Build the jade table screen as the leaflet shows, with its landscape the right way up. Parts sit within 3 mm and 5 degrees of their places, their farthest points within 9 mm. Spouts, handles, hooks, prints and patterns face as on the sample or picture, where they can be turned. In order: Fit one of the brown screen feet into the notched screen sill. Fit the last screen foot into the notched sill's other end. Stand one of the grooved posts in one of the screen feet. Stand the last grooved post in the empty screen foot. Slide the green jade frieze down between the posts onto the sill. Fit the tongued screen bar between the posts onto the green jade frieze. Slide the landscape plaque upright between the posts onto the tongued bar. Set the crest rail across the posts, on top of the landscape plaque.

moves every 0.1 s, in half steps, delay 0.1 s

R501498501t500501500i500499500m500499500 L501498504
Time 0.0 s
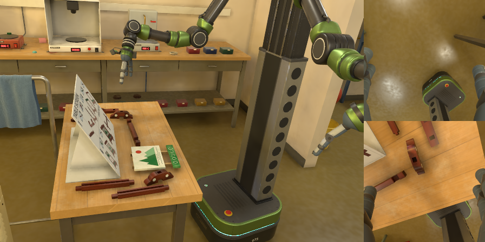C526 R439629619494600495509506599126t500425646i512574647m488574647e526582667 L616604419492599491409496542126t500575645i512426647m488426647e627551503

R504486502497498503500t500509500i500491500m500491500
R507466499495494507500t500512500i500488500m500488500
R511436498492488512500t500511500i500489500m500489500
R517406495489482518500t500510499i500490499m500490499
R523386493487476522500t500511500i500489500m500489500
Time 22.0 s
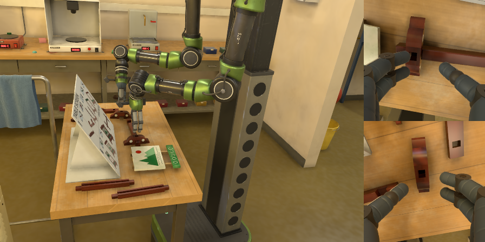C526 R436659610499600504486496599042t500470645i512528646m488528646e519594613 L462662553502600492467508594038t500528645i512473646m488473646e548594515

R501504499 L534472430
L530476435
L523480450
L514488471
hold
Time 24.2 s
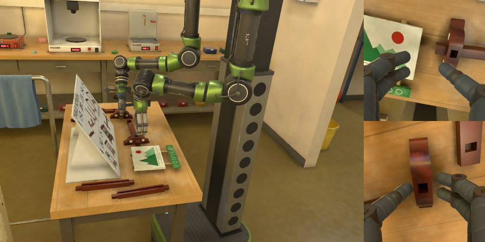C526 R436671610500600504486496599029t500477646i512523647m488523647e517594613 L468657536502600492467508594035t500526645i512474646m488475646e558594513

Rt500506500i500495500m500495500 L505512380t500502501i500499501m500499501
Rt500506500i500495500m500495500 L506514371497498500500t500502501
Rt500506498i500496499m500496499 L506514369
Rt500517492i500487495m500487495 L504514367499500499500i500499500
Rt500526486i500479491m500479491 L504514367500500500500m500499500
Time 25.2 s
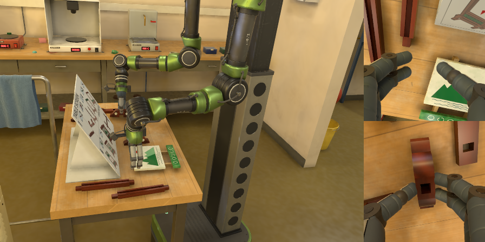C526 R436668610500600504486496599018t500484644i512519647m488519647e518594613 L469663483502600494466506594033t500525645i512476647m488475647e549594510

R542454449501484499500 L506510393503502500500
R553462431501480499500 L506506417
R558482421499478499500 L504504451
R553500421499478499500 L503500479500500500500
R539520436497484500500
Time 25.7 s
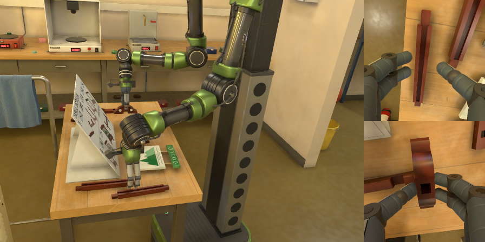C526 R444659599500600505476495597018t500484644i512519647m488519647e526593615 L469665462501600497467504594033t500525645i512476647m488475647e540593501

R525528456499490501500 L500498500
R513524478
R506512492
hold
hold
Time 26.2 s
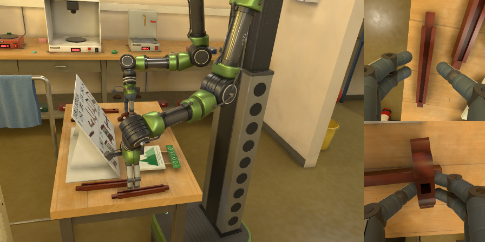C526 R450664589499600504468496595018t500484644i512519647m488519647e528593617 L469665461502600497467504594033t500525645i512476647m488475647e540592501

Rt500526487m500475489
hold
R501502499504500502500
R503506497507500505500
R503506497507498505500
hold
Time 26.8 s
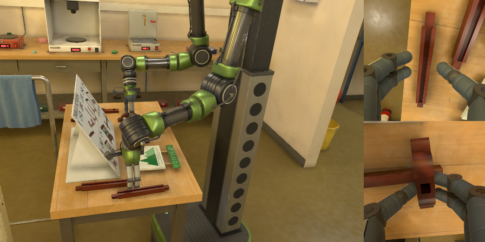C526 R450664589498600507468493595018t500484644i512518647m488518647e529593618 L469665461502600497467504594033t500525645i512476647m488475647e540592501

R503500500501500501500
hold
hold
R501502501
R503506500501500501500
R503514500
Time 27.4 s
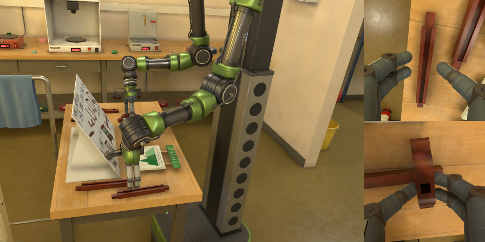C526 R450665589497600508468492594018t500484644i512518647m488518647e529592618 L469665461502600497467504594033t500525645i512476647m488475647e540592501

R503518500
R503520503
R501522501
R501524501
R501524501
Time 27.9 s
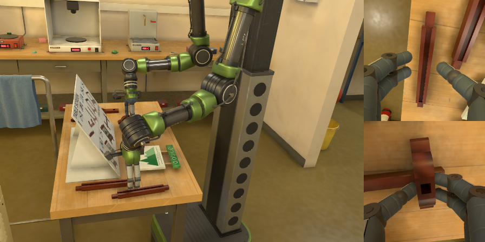C526 R450668589496600508468491594018t500484644i512519647m488519647e529592618 L470665461501600497467504594033t500525645i512476647m488475647e540592501

hold
Rt500524489i500474489
hold
hold
R501502501t500519492i500480492m500480492
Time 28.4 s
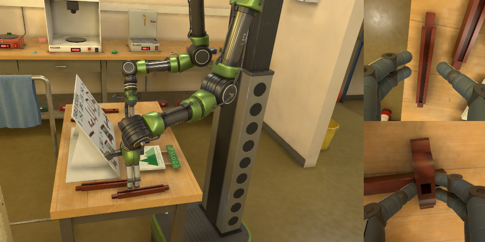C526 R450670589496600508468491594018t500484644i512519647m488519647e529593618 L469665461502600497467504594033t500525645i512476647m488475647e539592501

R501500501t500507498i500493498m500493498
Rt500499500i500501500m500501500
R503498500t500498500i500502500m500502500 L501498501
R503488500t500497500i500503500m500503500
R501474499t500497500i500504500m500504500
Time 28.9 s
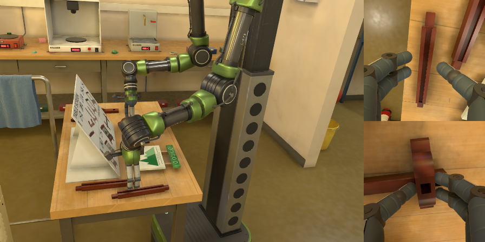C526 R450670589496600508468491594023t500482645i512521647m488521647e529593618 L469665461502600497467504594033t500525645i512476647m488475647e540592501

R505468490t500492500i500507499m500507499
R507472481i500505500m500505500
R512488471t500494501i500503500m500503500
R510500469
R508512476
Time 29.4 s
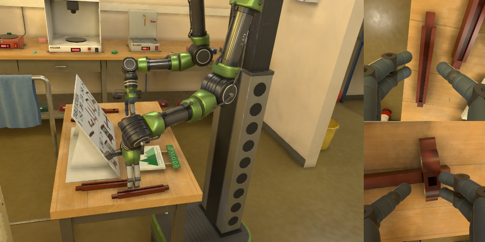C526 R451665585496600508468491594037t500473645i512527647m488527647e530592619 L470665461502600497467504594033t500525645i512476647m488475647e540592501

R505518488t500499500
R503518497
R501518501
R503520503
R501522501
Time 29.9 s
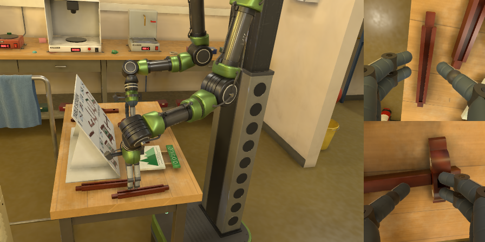C526 R452668583496600509468490594038t500472645i512527646m488527646e529592620 L470665461501600497467504594033t500525645i512476647m488475647e540592501

R503524503
R503528503
hold
R504524502m500499502
R503510503i500500502m500499503
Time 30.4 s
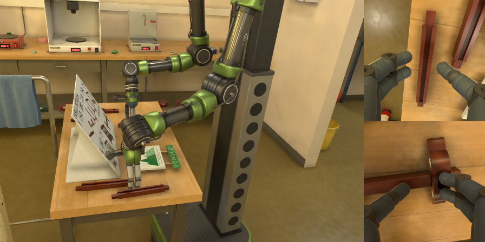C526 R452669583495599510469489594039t500472645i512527645m488528645e528592620 L470665461501600497467504594033t500525645i512476647m488475647e539592501

R503496503
R503484503m500499503
R503476503i500500502
R504476502i500499500
R504484502i500500499m500500499
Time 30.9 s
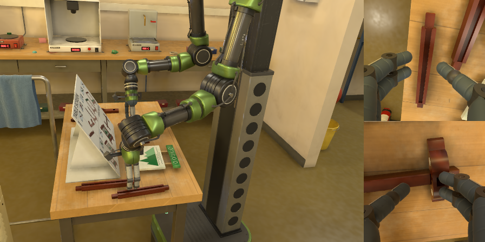C526 R452666583496600509468490594038t500472645i512527648m488527648e529593620 L469665461502600497467504594033t500525645i512476647m488475647e540593501

Ri500500499
hold
hold
hold
hold
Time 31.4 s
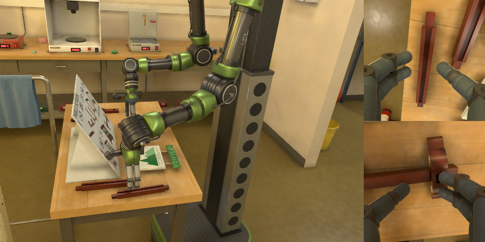C526 R452665583496600508468491594038t500472645i512527647m488527647e529592620 L470665461502600497467504594033t500525645i512476647m488475647e540592501

R500484506 L501492501
R495470515 L503488503499502501500
R485466540 L503492503
R472474565 L503504503
R461488594
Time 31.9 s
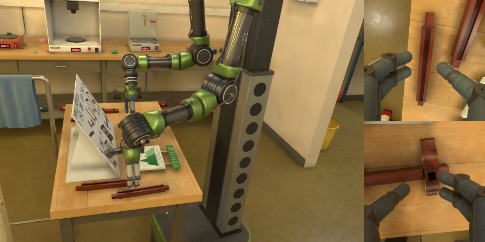C526 R450661587496600508468491594038t500472645i512527647m488527647e530592620 L470664461501600496468504595033t500525645i512476647m488475647e540593501

R451498611
R448508619
R450512618
R459514601 L501500501
R470512578
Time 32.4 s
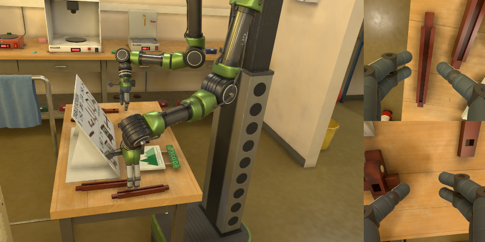C526 R440661609496600507468492594038t500472645i512527647m488527647e523594613 L469665461501600496468504595033t500525645i512476647m488475647e540593501

R482508546
hold
R500500506
hold
hold
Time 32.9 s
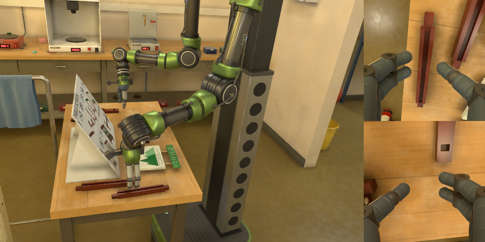C526 R437663617496600508468491594038t500472645i512527647m488527647e517594613 L470665461501600496468504595033t500525645i512476647m488475647e540593501

L500510500
L499522499
L497536497501498499500
L499546499
L499548499
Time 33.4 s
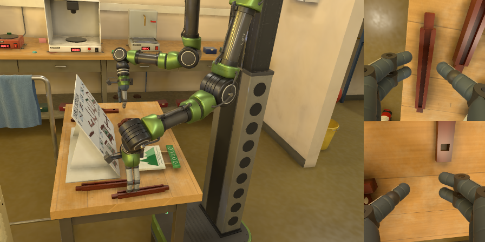C526 R437663617496600508468491594038t500472645i512527647m488527647e517594613 L469669461502600496467504594033t500525645i512476647m488475647e539592500

L500544500
L501528501
L501514501
hold
L503500500
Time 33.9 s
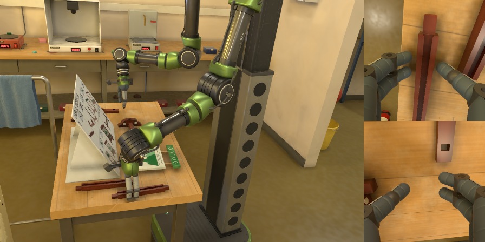C526 R437663617496600508468491594038t500472645i512527647m488527647e517594613 L469676461502600497467504594032t500525645i512476647m488475647e537592498

Lt500501500
R500498500501498501500 Lt500496500i500504500m500505500
R497490500505492503500 Li500505500m500506500
R494482500512484508500 Li500505500m500506500
R493472498519474512500 Lt500495500i500505500m500506500
R493466498525468516500 Li500505500m500506500
